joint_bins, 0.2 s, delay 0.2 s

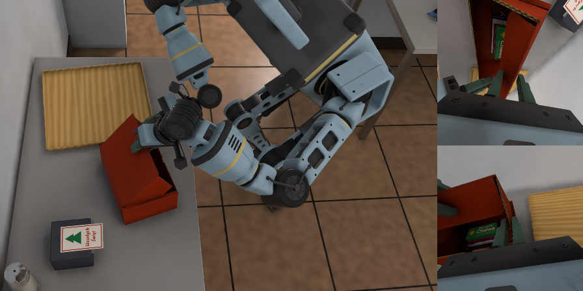R joints 150 1 -120 108 -144 92 128, 622 5 118, 93 -12 -33, -14 -99 -2, 10. L joints 118 26 -52 88 -106 90 132, 668 98 180, 31 -41 -86, 92 -10 38, 30. Torso joints 158. Base. Camera 958 743 1221, -37 -44 -82, -85 51 11

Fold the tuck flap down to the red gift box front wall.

134 136 133 141 138 119 121 34 129 128 128 128 129 129 128 69 127 128 128 128
